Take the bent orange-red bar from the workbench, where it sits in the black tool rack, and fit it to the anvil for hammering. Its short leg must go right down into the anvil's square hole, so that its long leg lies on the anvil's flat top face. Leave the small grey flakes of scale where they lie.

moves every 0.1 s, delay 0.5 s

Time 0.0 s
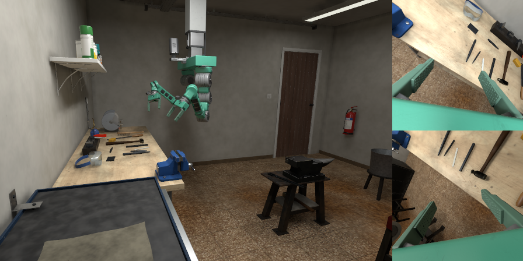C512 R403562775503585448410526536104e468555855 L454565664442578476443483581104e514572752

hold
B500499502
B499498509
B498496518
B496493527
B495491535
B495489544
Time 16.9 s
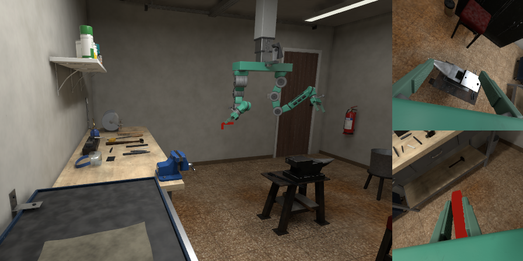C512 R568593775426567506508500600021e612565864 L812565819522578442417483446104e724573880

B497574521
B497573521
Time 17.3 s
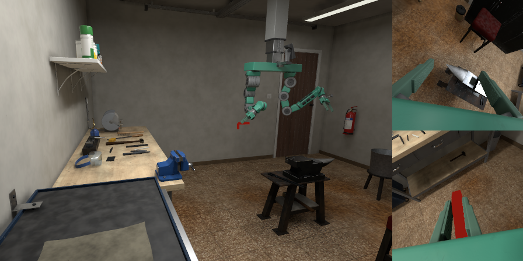C512 R606592779426567501501500600021e644565871 L846565839526578443421483441104e754573895

B498569520
B498567519
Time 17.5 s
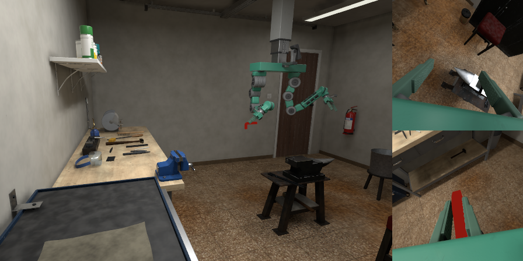C512 R624593782426567499498500600021e659565875 L862565849528578444423483439104e768573902

B497566519
B497563518
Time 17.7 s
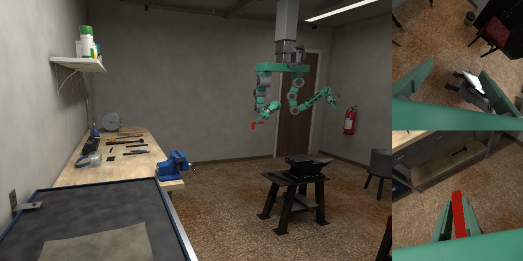C512 R641593786426567496495500600021e674565880 L878565860529578445425483436104e782573910

B498561517
B498559517
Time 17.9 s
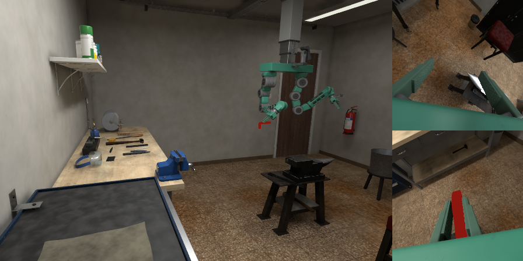C512 R658593789426567494492500600021e688565884 L892565871531578446427483434104e795573918

B498556516
B498554515
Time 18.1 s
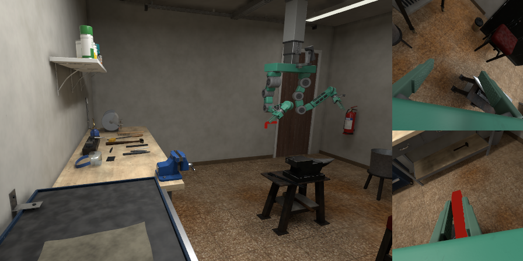C512 R674592793426567492489500599021e701565889 L905565881533578447429483432104e807573926

B499552515
B499549514
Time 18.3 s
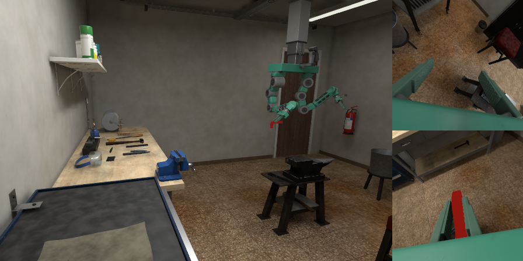C512 R688593798427567490487500599021e713565894 L917565892534578448431483430104e818573934

B499545513
B498543512
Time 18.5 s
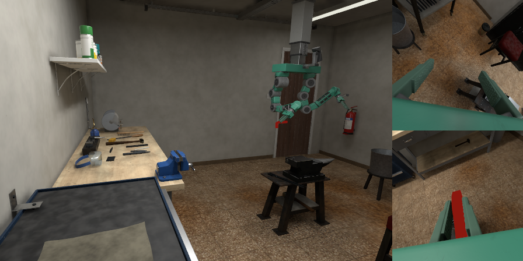C512 R702592802427567488484500599021e724565899 L929565901535578448432483428104e828573941

B498540512
B499537511
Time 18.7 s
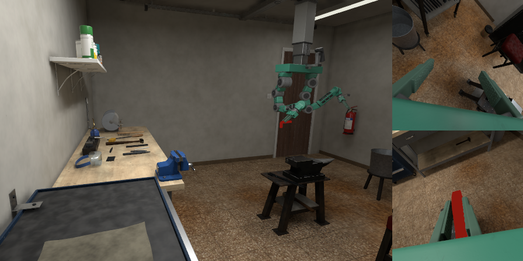C512 R714592806427567486482500598021e734565904 L938565911536578449434483427104e838573948

B499534509
B499531508
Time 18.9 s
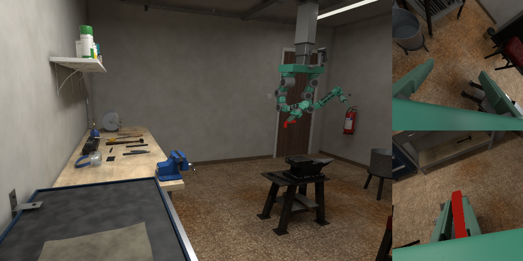C512 R725593810427567485480500598021e744565908 L947565919537578450435483426104e846573955

B499527508
B500524507
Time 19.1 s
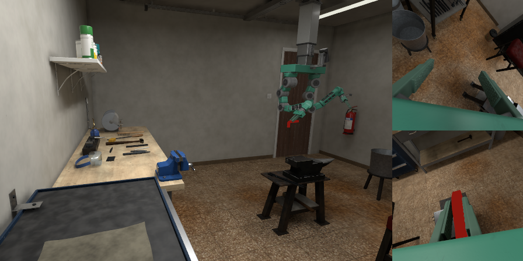C512 R734592813428567484478500598021e752565912 L955565927538578451437483424104e853573961

B500521506
B500517505
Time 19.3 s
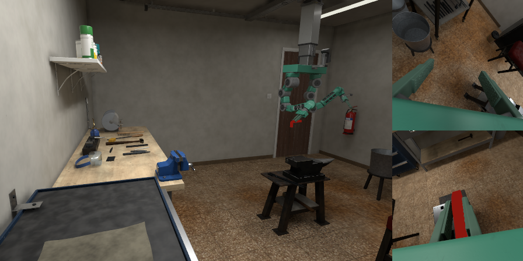C512 R742593817428567483477500597021e759565916 L961565933539578451438483423104e859573966

B500513504
B500510503
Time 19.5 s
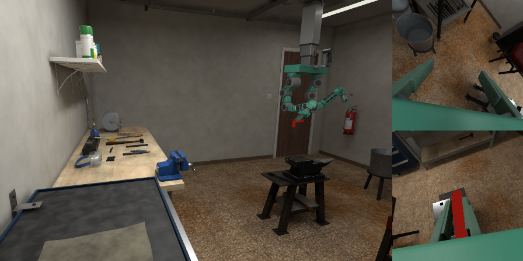C512 R749593820428567482476500597021e764565919 L966565939540578452439483423104e864573971

B499506502
B499503501
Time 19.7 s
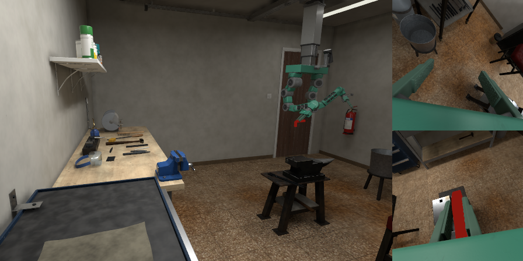C512 R754593822428567481475500597021e769565922 L970565943540578452440483422104e868573974

hold
hold
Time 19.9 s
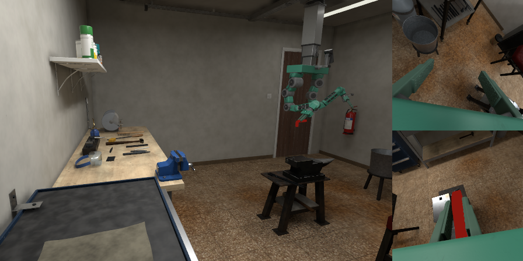C512 R758593823428567480474500597021e772565924 L973565946540578452440483422104e871573977

hold
hold
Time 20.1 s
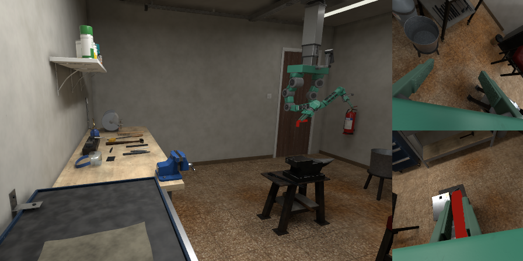C512 R760593824429567480474500596021e774565925 L974565948541578453441483421104e873573978

hold
R500501500 L500503500
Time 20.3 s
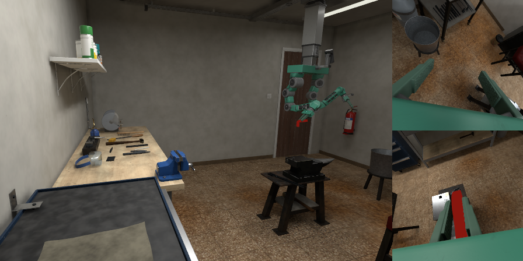C512 R760593825429567480473500596021e774565925 L974565949541578453441483421104e873573979

R500507500e500508500 L500508500e500508500
R500514500e500516500 L500515500e501516500
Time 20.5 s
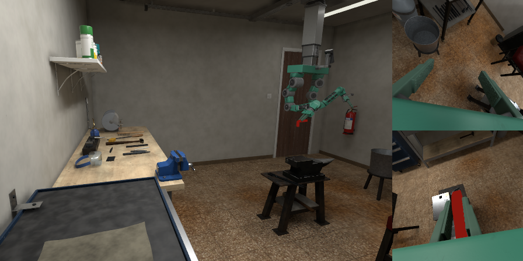C512 R760592824429567480473500596021e774565925 L974565948541578453441483421104e873573979

R500520500e500522499 L500521500e500522500
R500524499e500522500 L500526499e497522500
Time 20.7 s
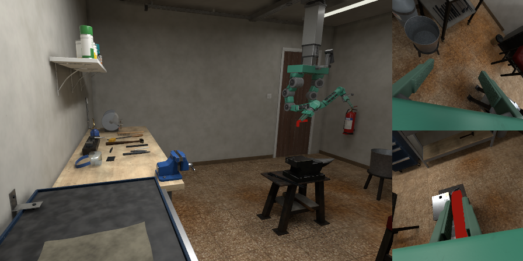C512 R760593824429567480473500596021e774565925 L974565948541578453441483421104e873573979

R500524499e500522500 L499526499e497522500
R500524500e500522500 L499526500e498523500
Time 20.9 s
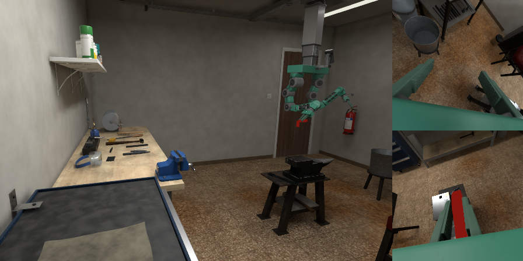C512 R760593824429567480473500596021e774565925 L975566948541578453441483421104e873573979

R501521500e500522500 L500522500e500523500
R500521500e500522500 L500522500e501523500
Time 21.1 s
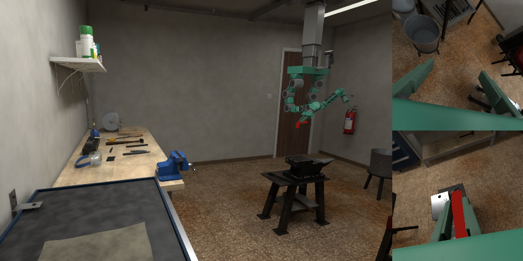C512 R760597825429567480473500596021e774568925 L975570948541578453441483421104e873576979

R500520499e500523499 L500521499e501522500
R500520500e500523500 L500521499e501522500
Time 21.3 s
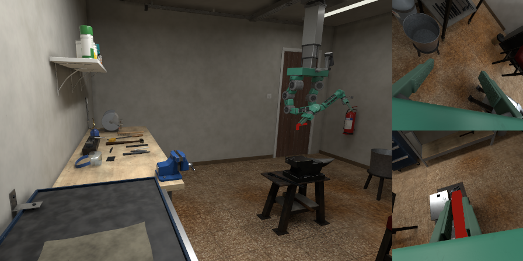C512 R760603824429567480473500596021e774572925 L975575948541578453441483421104e872580979

R500521500e500522500 L500523500e500522500
R500521500e500522500 L500523500e500522500
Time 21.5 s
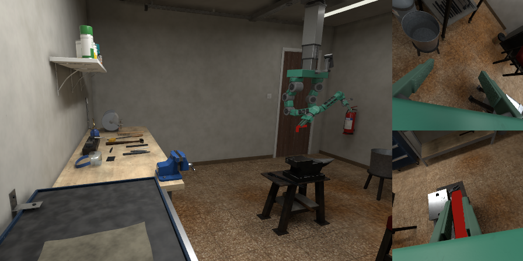C512 R760608824429567480474500596021e774577925 L974580948541578453441483421104e872585979

R500520500e500522499 L500522500e500522500
R500519499e500522499 L500521499e501522500
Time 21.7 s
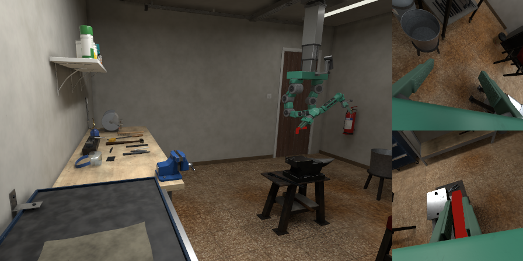C512 R760612824429567480473500596021e774581925 L974585948541578453441483421104e872590979

R500519499e500522499 L500521499e501522500
R500517500e500522499 L500518500e503522500
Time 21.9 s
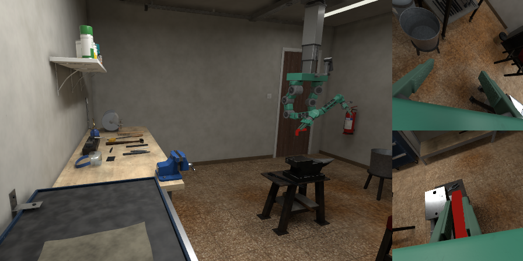C512 R760617824429567480473500596021e774586925 L974589948541578453441483421104e872594979

R500511500e500518499 L500512500e504518500
L500505500
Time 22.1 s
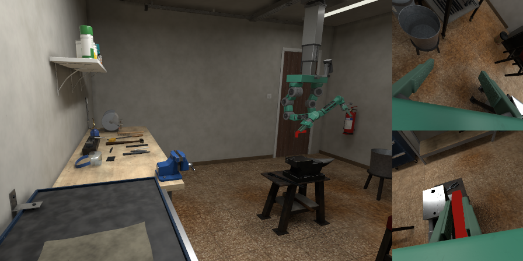C512 R760621825429567480473500596021e774591926 L974594948541578453441483421104e872599979

hold
hold
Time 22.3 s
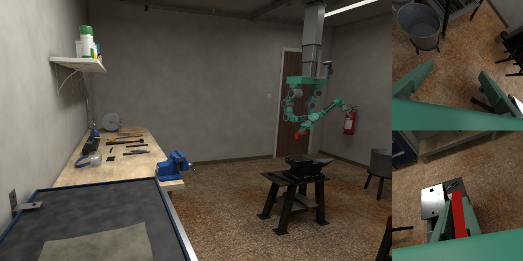C512 R760626824429567480473500596021e774595925 L975598948541578453441483421104e872603979

hold
hold
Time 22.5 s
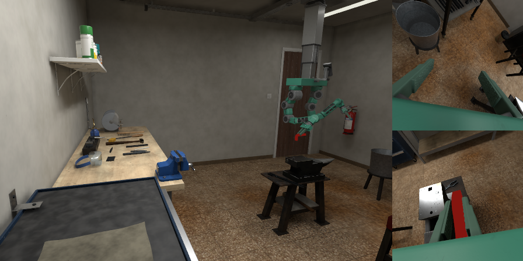C512 R760629825428567480473500596021e774600925 L974602948541578453441483421104e872608979

hold
R498502492
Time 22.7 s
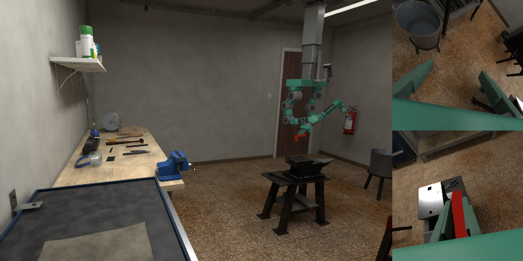C512 R760630825429567480473500596021e774602925 L975602948541578453441483421104e873610979

R496506483
R492512469500499499500
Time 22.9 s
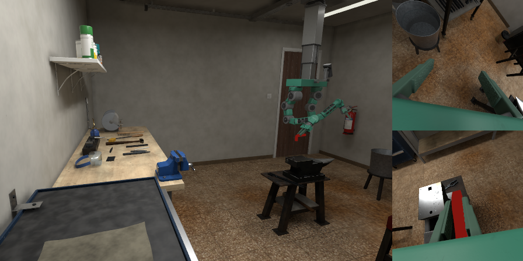C512 R760630824429567480473500596021e774602925 L975603948541578453441483421104e873610979

R489515458500498499500
R487518451501498499500
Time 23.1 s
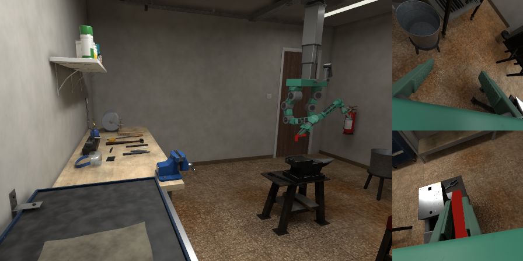C512 R760630824429567480473500596021e774602925 L975603948541578453441483421104e873610979

R487519449501498499500
R488518451
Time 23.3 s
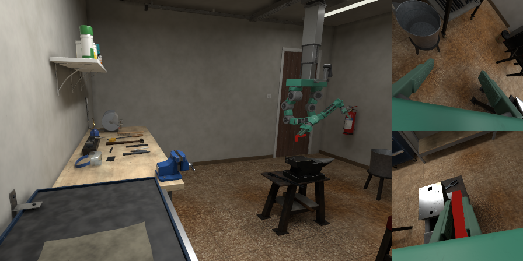C512 R759631823429567480474500596021e775602925 L974603949541578453441483421104e873610979

R488517455500498499500
R492512465
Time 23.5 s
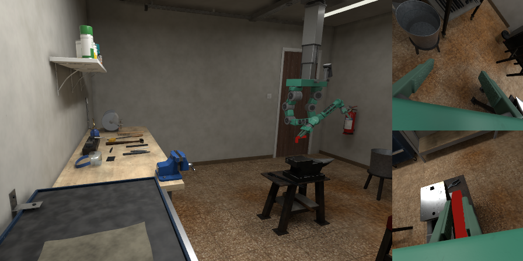C512 R757634816429568480473500596021e777603920 L975603949541578453441483421104e873610979

R495507477
R498503489
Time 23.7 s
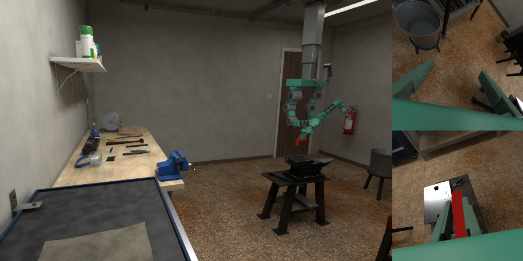C512 R755638806430568480472499596021e779605912 L975603948541578453441483421104e873610979

hold
hold
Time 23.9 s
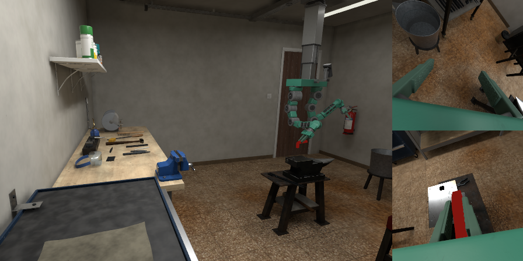C512 R752642796430569480471499596021e781605904 L975603948541578453441483421104e873610979

hold
hold
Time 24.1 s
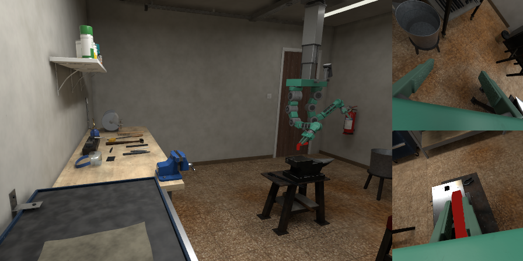C512 R750644789431569479470499596021e781605897 L974603948541578453441483421104e873610979

hold
hold
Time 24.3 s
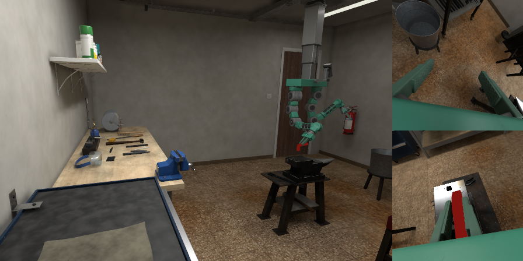C512 R750645788431569479470499595021e782605895 L975603948541578453441483421104e873610979

R500498499
hold
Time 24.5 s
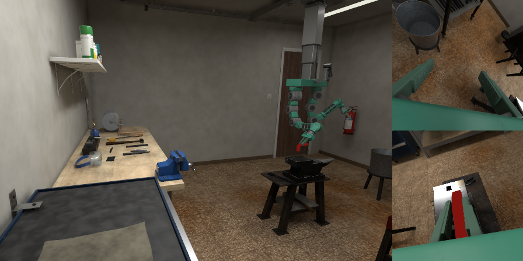C512 R750645788431569479470499595021e782605895 L975603948541578453441483421104e873610979

hold
hold
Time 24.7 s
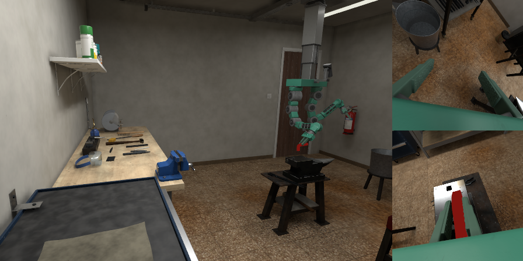C512 R750645788431569479470499595021e782605895 L975603948541578453441483421104e873610979

R495501495501500500500
R489505488502500500500
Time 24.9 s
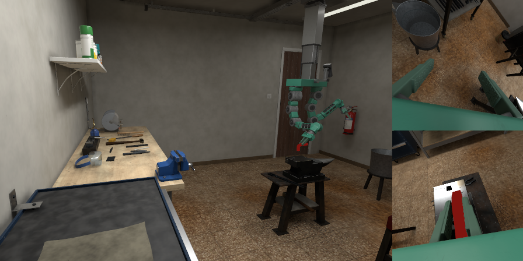C512 R750645788431569479470499595021e782605895 L975603948541578453441483421104e873610979

R479510478504500500500
R472515472505500501500
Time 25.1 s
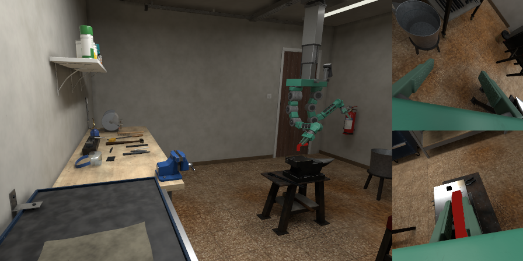C512 R750645788431569479470499595021e782605895 L975603948541578453441483421104e873610979

R471518470506500501500
R474518473505500500500
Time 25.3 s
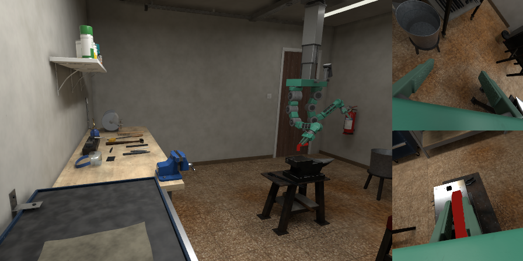C512 R750645788431569479470499595021e782605895 L975603948541578453441483421104e873610979

R480515479504499500500
R486513485
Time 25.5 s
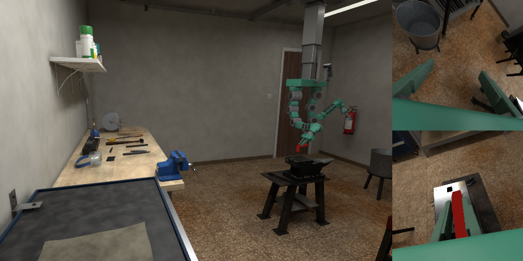C512 R747647785431570480470497595021e782604892 L975603949541578453441483421104e873610979

R492511491
R496509495500500500500
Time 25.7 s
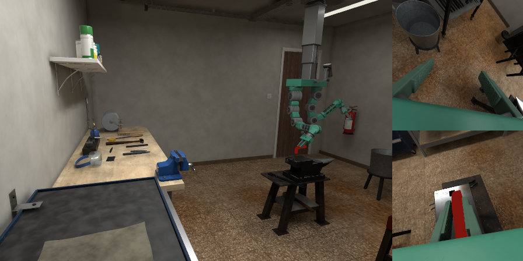C512 R741651779431570484470493595021e781603885 L975603948541578453441483421104e873610979

R499506497
R500505498
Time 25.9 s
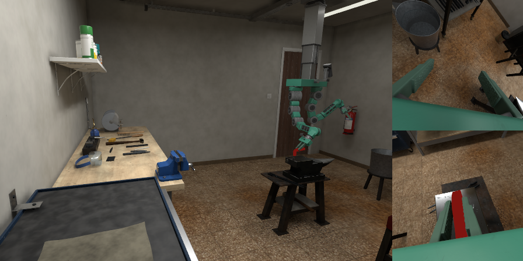C512 R736655773431571486471490595021e780601878 L975603948541578453441483421104e873610979

R500503498
R499501497
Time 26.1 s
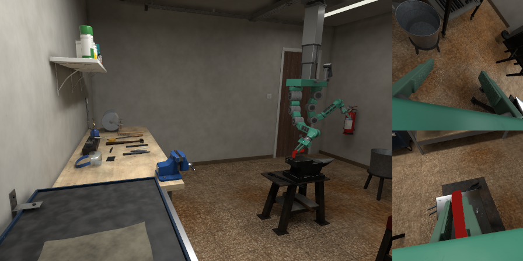C512 R733658771431571487470488595021e779600873 L974603948541578453441483421104e873610979

R498501496
R498502496
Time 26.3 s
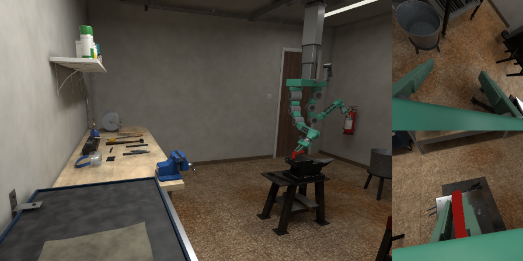C512 R732660770431571487470488595021e779599872 L975603948541578453441483421104e873610979

R499501498498500502500
R501501501495499503500
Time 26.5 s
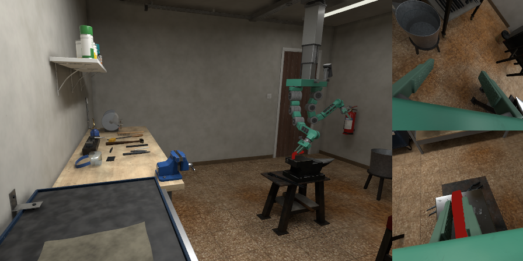C512 R732661770431571487470488595021e779599871 L975603948541578453441483421104e873610979

R502503503492499504500
R502504503492499504500
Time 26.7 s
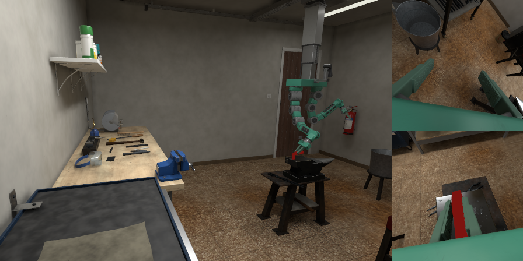C512 R732661769431571487470488595021e779599871 L975603948541578453441483421104e873610979

R502502502495500503500
hold
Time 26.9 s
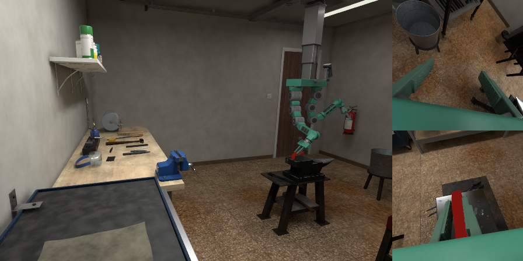C512 R732662769431571487470488595021e779598870 L975603949541578453441483421104e873610979

R500498499
hold
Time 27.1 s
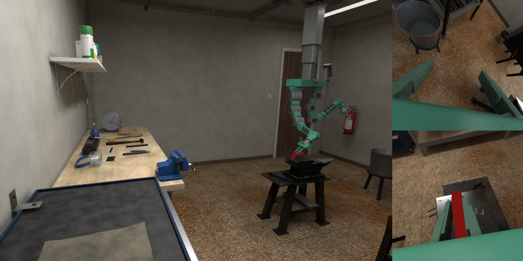C512 R732663769429568483470491595021e779599871 L975603948541578453441483421104e873610979

hold
hold
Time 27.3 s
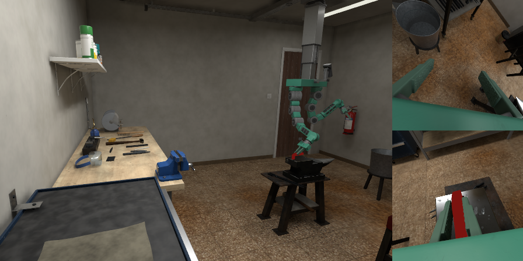C512 R733664770427565480470496595021e779601875 L975603948541578453441483421104e873610979

R501504501498500502500
R501509501497500504500
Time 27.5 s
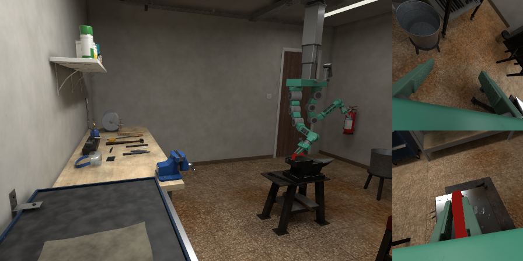C512 R733664770427565479470496595021e780602876 L975603948541578453441483421104e873610979

R502514502
R501513500
